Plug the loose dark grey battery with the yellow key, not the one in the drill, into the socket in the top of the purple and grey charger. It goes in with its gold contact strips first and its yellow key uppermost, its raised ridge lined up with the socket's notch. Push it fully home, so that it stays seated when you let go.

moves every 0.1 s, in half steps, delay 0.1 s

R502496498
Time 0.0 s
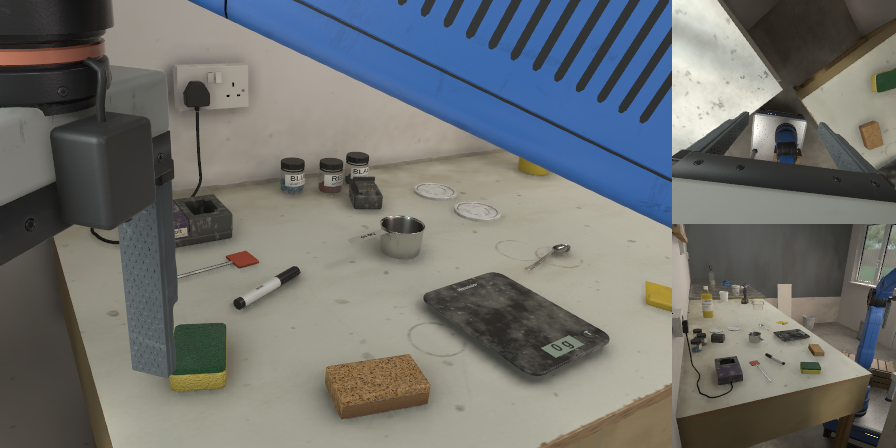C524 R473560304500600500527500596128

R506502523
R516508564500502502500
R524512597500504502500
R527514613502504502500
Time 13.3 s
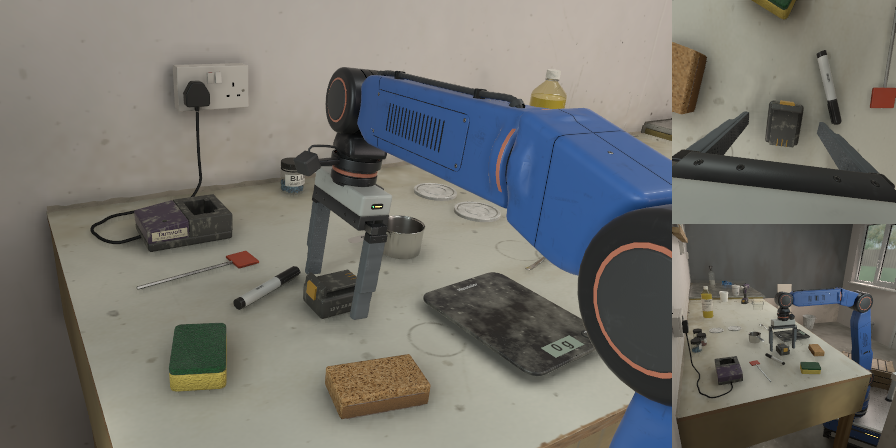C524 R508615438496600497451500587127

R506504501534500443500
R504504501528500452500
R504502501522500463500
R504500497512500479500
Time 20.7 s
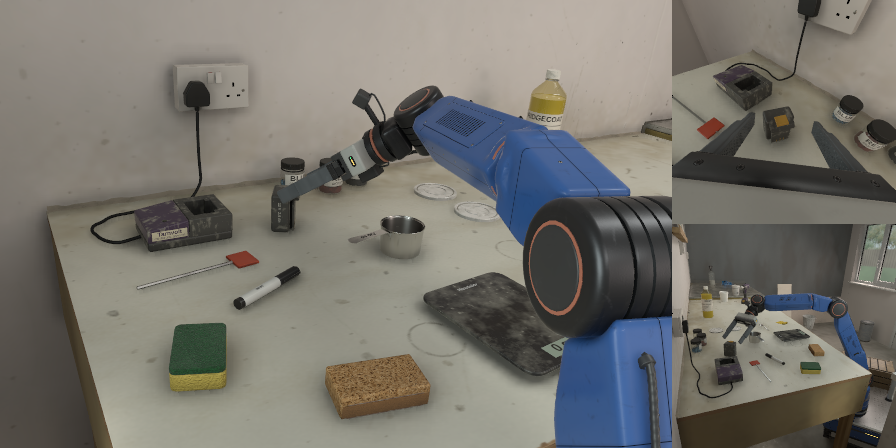C524 R489600507428559537547502588106

R490478492492562489500
R488484490492558489500
R488486490492554491500
R491492494491554494500
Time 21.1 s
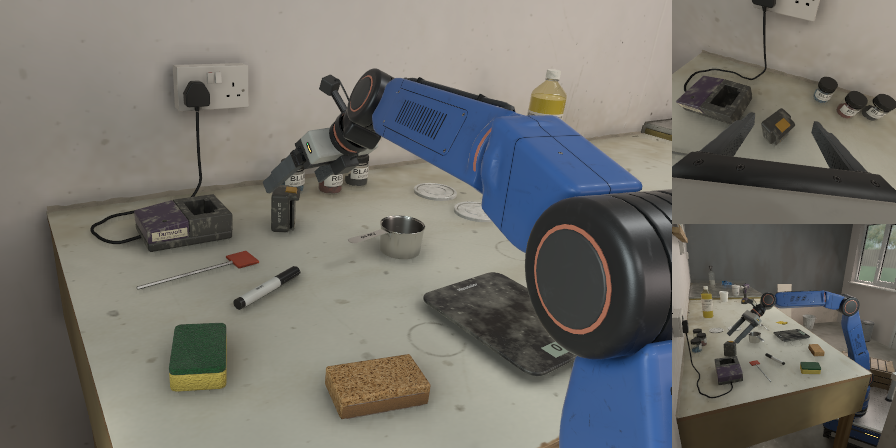C524 R487597505454567559580501561106

R491500498489554494500
R494510501489556494500
R496524509489560496500
R499538516489558498500
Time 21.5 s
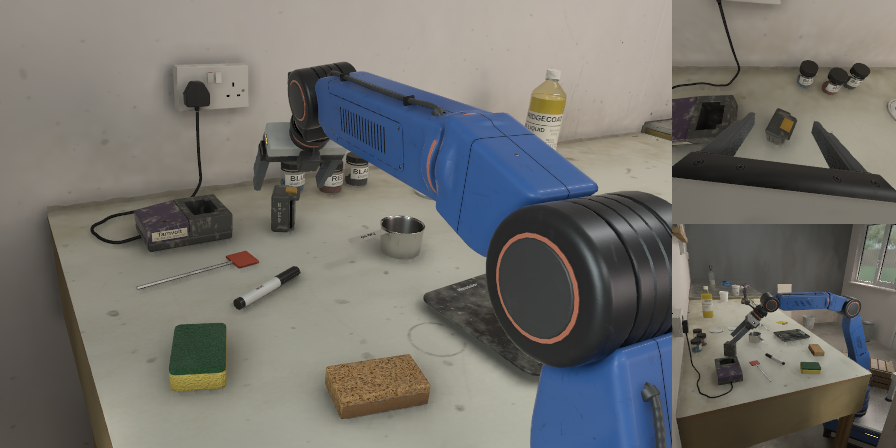C524 R485599505483573566597501525106

R501548524491542498500
R502544524496524499500
R500524512
R500504502
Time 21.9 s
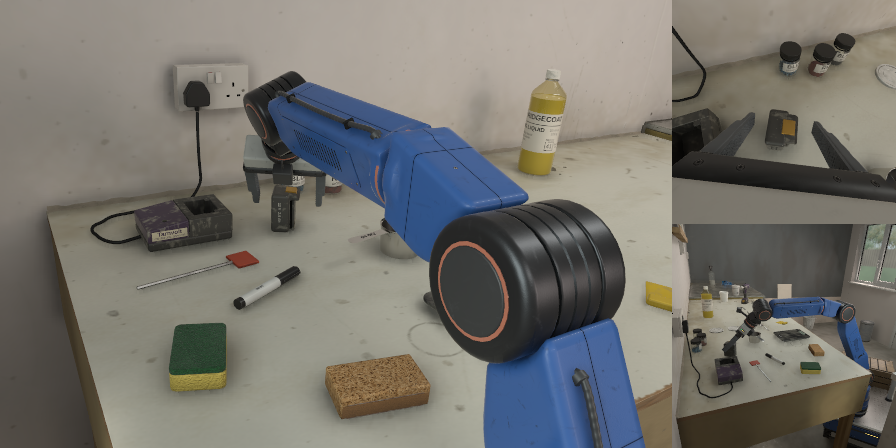C524 R485609510501577564600500498106

hold
R502496498
R502496498500500500460
R502494498500500500460
R502494498500500500460
hold
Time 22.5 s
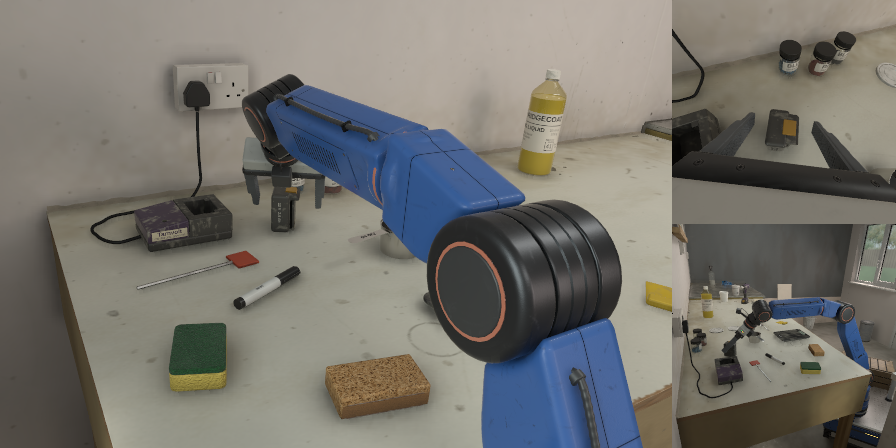C524 R485609510501577564600500498106

R502496498500500500460
R502496498500500500460
R500494498500500500460
R500494498500500500460
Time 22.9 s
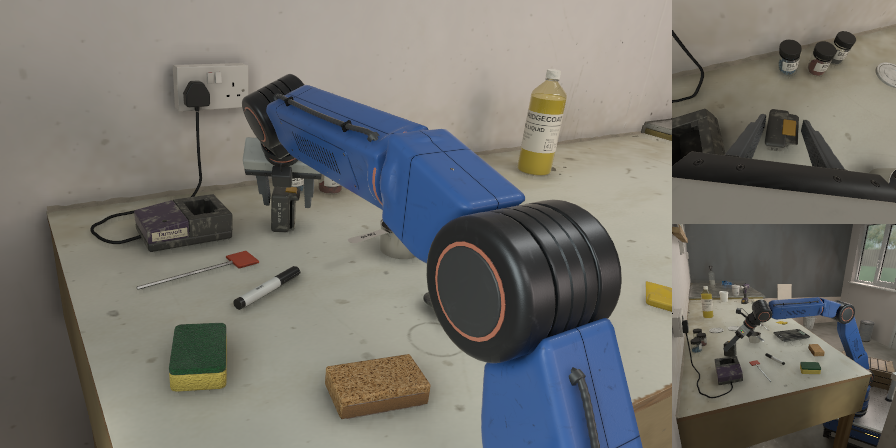C524 R485609510501577564600500498066

R502494498500500500460
R502494498500500500490
R497484496500498502490
R484448493500488502490
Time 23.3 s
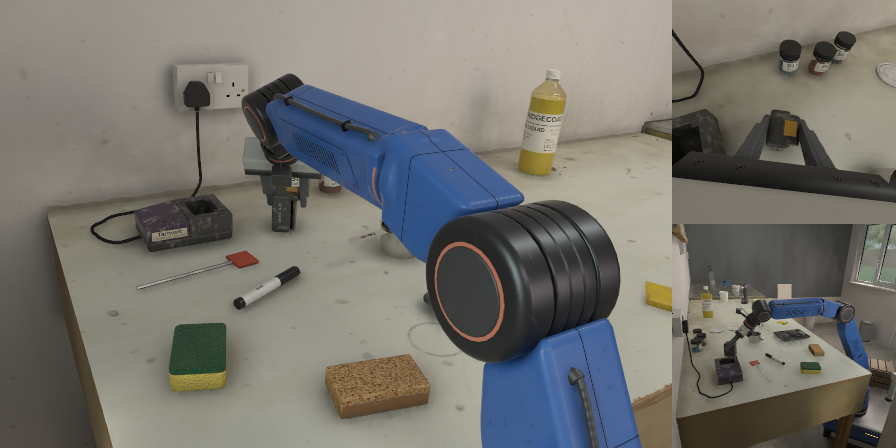C524 R485609510502577564600500498051

R463416487500474500500
R428410477500454500500
R395430471502442500500
R378452466502444502500
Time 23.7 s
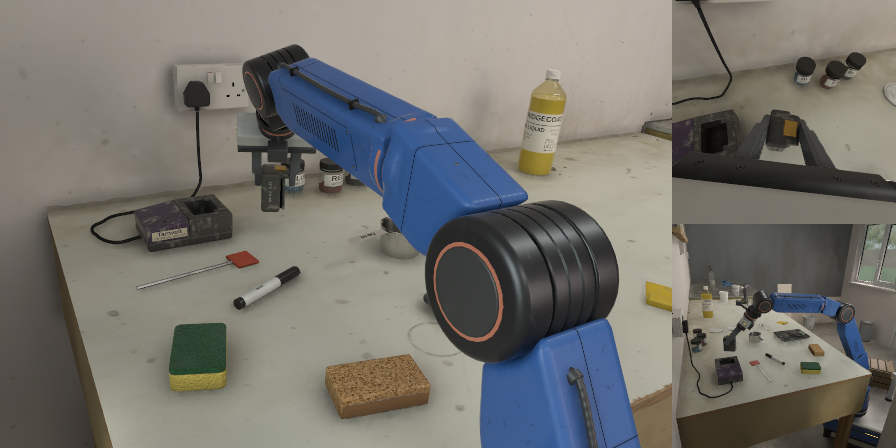C524 R476597508489577563599500517051

R375474465500456502500
R394486469500472502500
R422492476502484502500
R461494487
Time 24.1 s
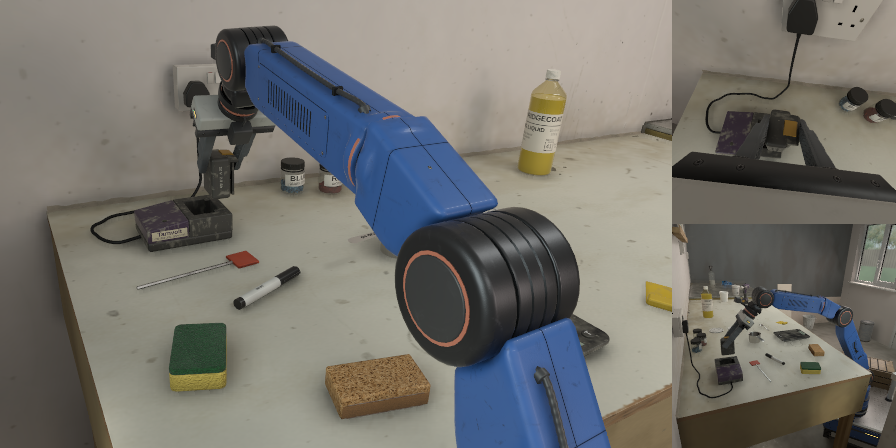C524 R451590502470577556588500547051

R489496494500498500500
hold
R504494497
R502496498
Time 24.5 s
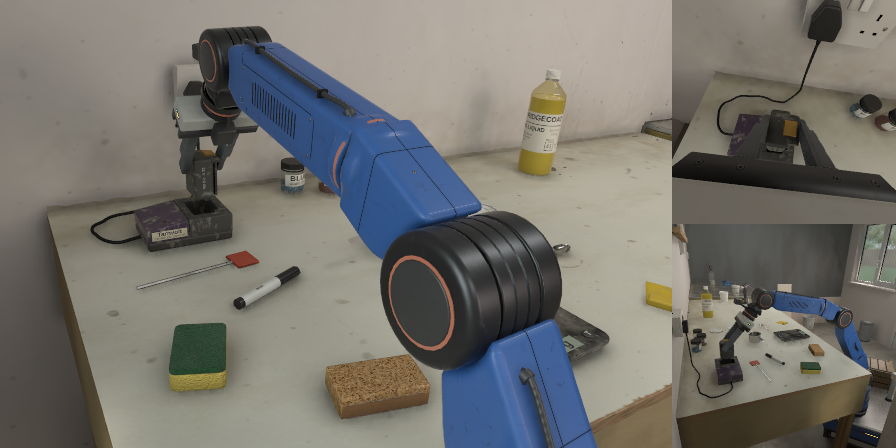C524 R446591500468577556587500550051

R500504498
R500514498
R500520498
R500522498
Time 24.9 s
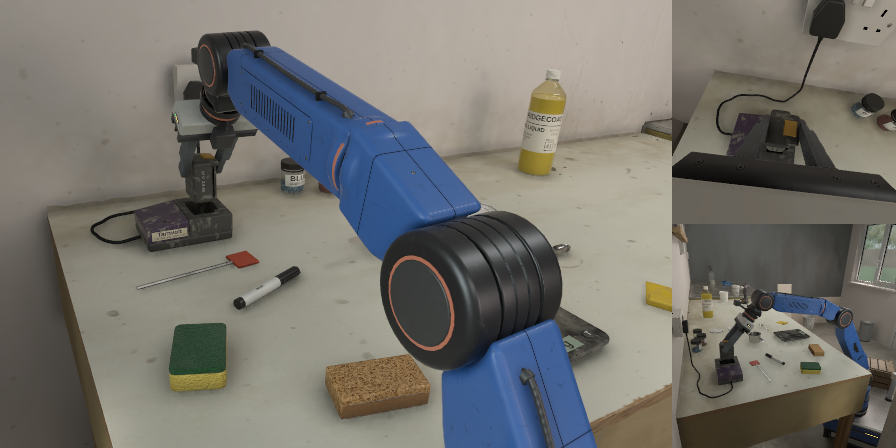C524 R446593501468577556587500550051

R501520496
R501514496
hold
hold
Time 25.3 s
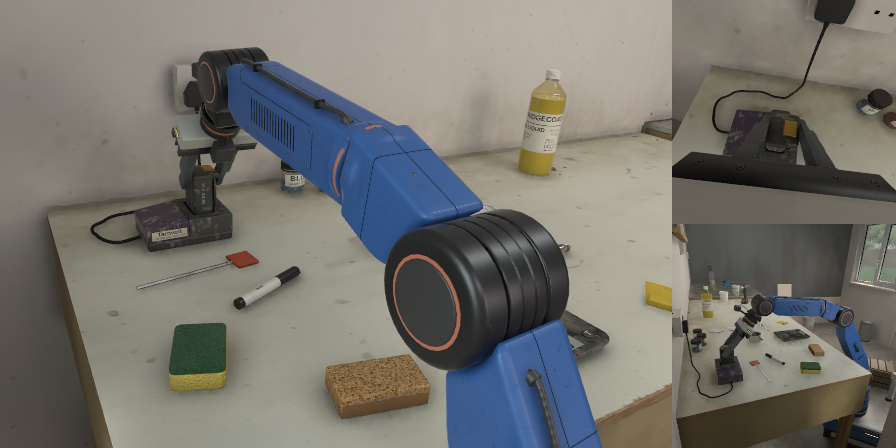C524 R446598500468577556587500550051

hold
R502508498
R502520498
R502524500
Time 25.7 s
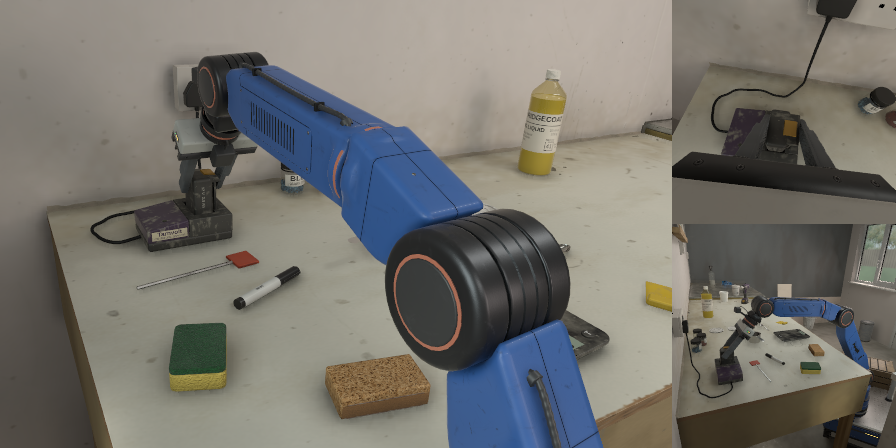C524 R445601500468577556587500550051

R504520497
R502514498
R501506496
hold
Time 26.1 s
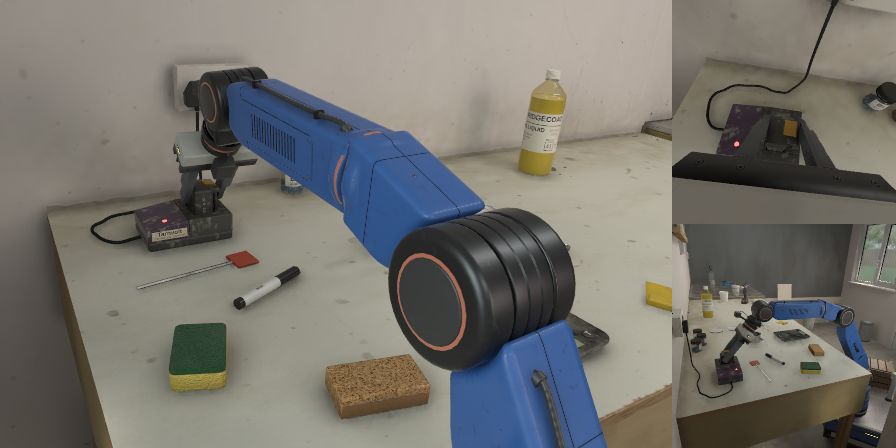C524 R446605500468576556587500550051

hold
hold
R500500498
R500498498500500500525
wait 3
R502494498
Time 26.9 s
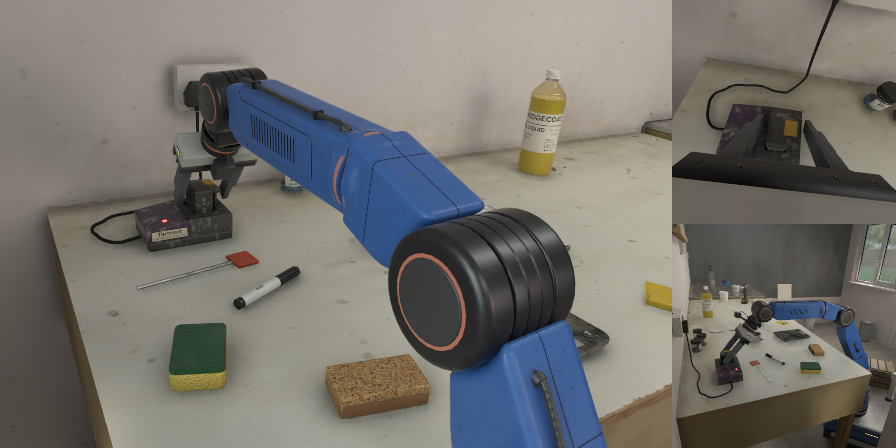C524 R446605500468577556587500550076

hold
R504488497
R508468488
R514442477
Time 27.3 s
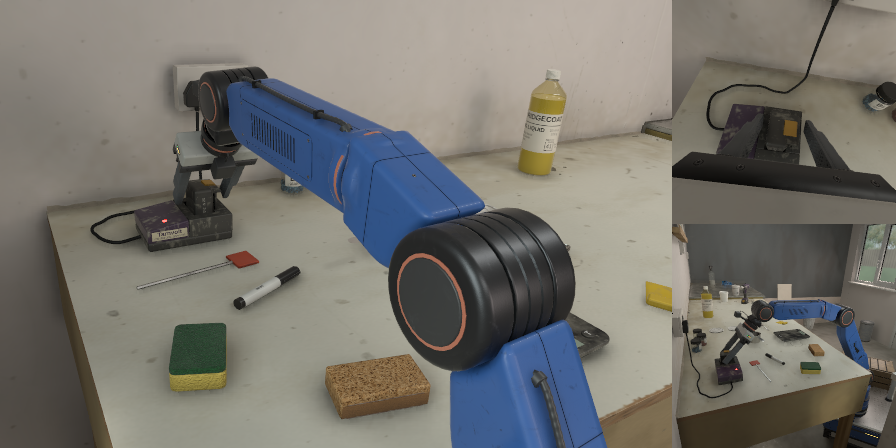C524 R446604500468577556587500550076

R520418466
R523412461
R523418461
R520432466
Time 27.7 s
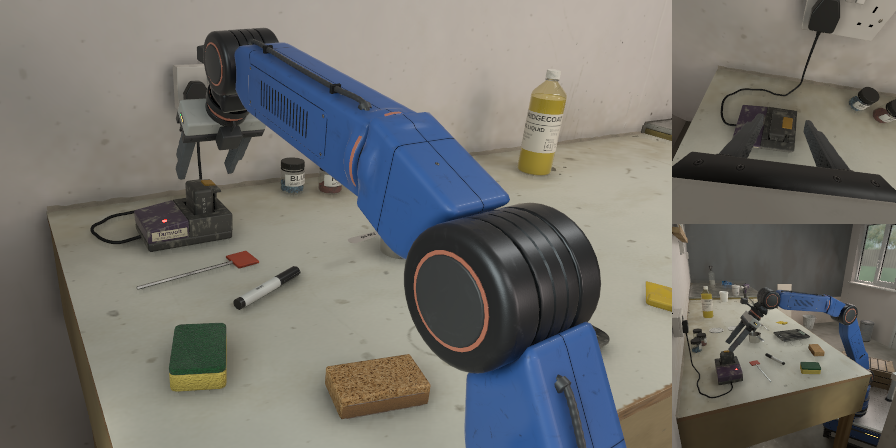C524 R450588494468576556587500550076

R512458479
R504484491
hold
hold
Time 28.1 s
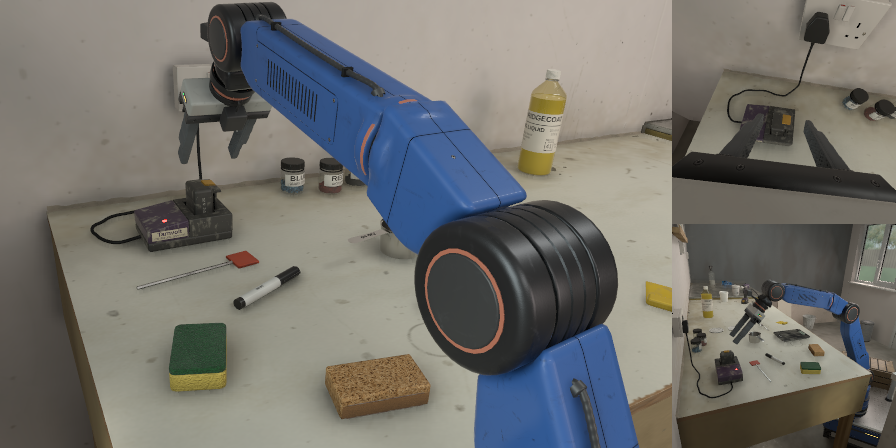C524 R452582490468577556587500550076

hold
hold
hold
hold
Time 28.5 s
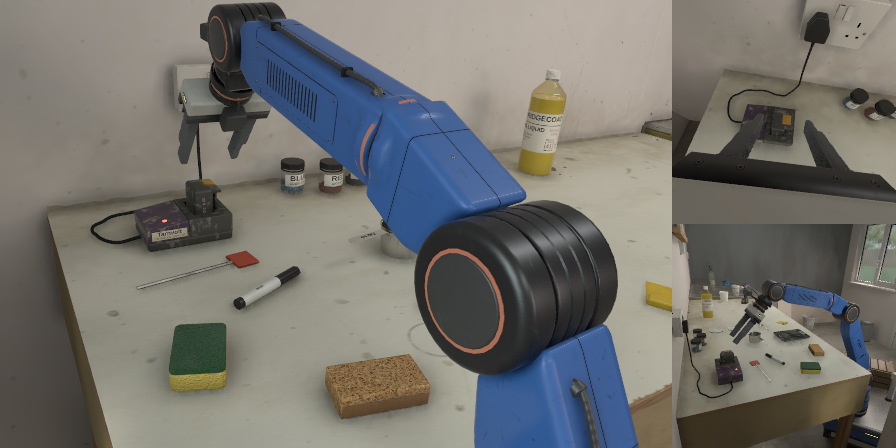C524 R452582490468577556587500550076

hold
hold
hold
hold
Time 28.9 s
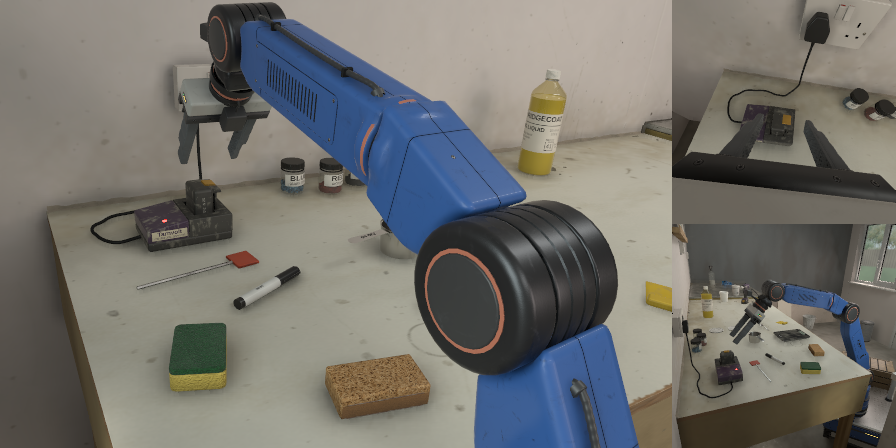C524 R452582490468577556587500550076

done
